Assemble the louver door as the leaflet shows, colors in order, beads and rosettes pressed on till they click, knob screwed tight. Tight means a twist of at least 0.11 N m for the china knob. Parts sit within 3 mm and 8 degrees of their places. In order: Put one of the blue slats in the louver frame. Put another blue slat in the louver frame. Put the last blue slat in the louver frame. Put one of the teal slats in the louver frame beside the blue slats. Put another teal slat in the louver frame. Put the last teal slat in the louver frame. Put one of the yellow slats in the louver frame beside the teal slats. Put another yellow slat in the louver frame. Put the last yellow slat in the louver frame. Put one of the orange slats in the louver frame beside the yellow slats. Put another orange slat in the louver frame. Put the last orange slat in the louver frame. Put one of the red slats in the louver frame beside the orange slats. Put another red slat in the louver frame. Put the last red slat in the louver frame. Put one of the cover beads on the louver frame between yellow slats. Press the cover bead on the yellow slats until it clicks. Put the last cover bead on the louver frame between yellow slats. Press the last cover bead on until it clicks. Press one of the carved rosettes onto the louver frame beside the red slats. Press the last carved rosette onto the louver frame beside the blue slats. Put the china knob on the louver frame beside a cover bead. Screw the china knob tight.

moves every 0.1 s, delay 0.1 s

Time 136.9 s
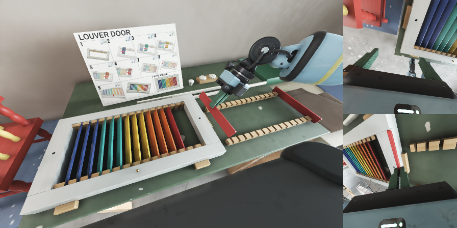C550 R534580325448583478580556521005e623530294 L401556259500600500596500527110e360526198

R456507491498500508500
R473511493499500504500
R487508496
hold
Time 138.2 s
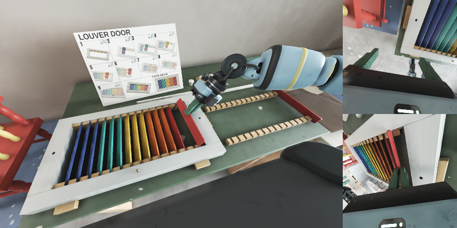C550 R515585321441577475574564520005e615532300 L401556259500600500596500527110e360526198

R496505500501501501500
R497505499502502501500
R498504499502502501500
R497504499
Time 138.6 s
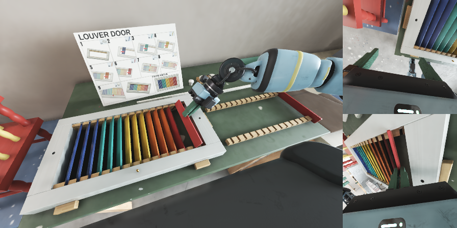C550 R514587321440577477574564519005e615532300 L401556259500600500596500527110e360526198

R497504499501501500500
R497504499501501500500
R497504499
R496505499
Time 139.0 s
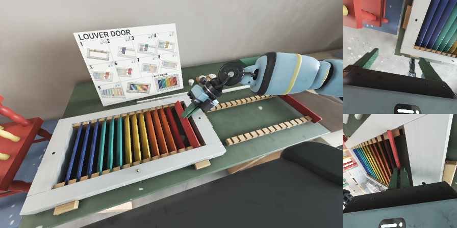C550 R513589320439577480574564519005e615533301 L401556259500600500596500527110e360526198

R496505499
R497504499
R497504499
R496505499
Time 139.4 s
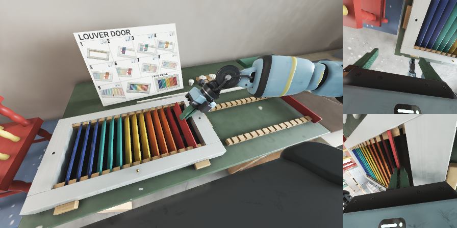C550 R511591320439576480574564519005e614533302 L401556259500600500596500527110e360526198

R496505499
R497504499
R497504499
R497504499
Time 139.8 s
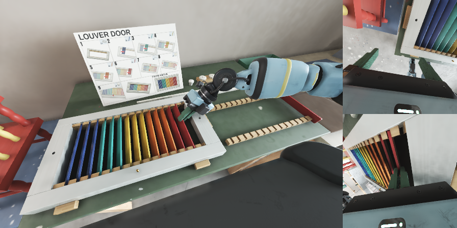C550 R509593319439576480574564519005e612534303 L401556259500600500596500527110e360526198

R497503500
hold
hold
R500500500
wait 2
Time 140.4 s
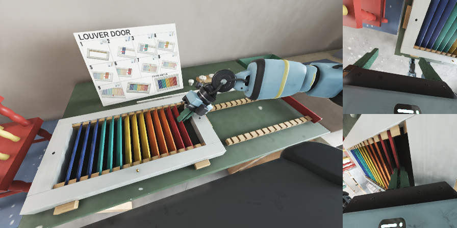C550 R509593319439577480574564519005e612534303 L401556259500600500596500527110e360526198

hold
R499500500500500500511
hold
hold
hold
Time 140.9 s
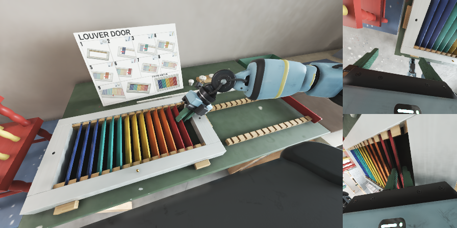C550 R509593319439577480574564519016e612534303 L401556259500600500596500527110e360526198

R501499501
R508492502
R517483505
R533479509501500498500
R548481512502500495500
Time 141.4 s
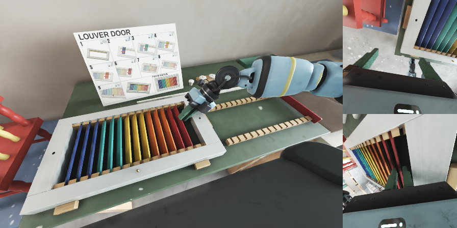C550 R512589320439577480574564519016e615533301 L401556259500600500596500527110e360526198

R558487514502500492500
R566495515502500490500
R567498515503500490500e523498475
R567499515503500490500e520499476
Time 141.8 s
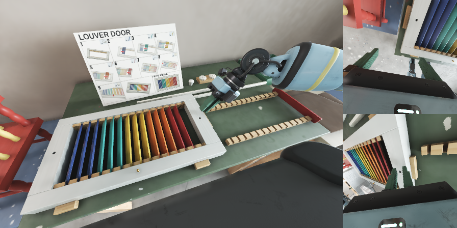C550 R540584327449584483581554521016e629532287 L401556259500600500596500527110e360526198

R566499515503500489500e517501478
R566499515502500489500e512502481
R567498515502500489500e511502482
R567499515503499489500e509502484
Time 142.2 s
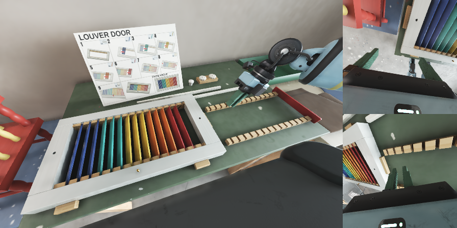C550 R569583333462591487588540523016e636533278 L401556259500600500596500527110e360526198

R567499515503499489500e507501487
R567498515503500489500
R567498515503500489500
R567499515503500489500
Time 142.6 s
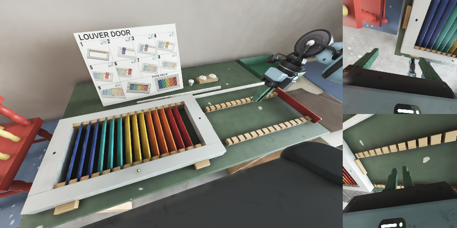C550 R595582339474596491593527525016e638533273 L401556259500600500596500527110e360526198

R568498515503500489500
R567498515503500489500
R564498515503500489500
R559499514502500489500
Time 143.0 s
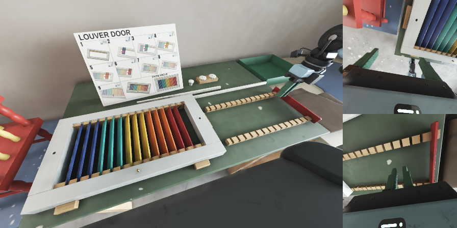C550 R627581346490599495596511526016e638533273 L401556259500600500596500527110e360526198

R543505510502500492500
R524511506501499495500
R511509503
R503504502501500499500
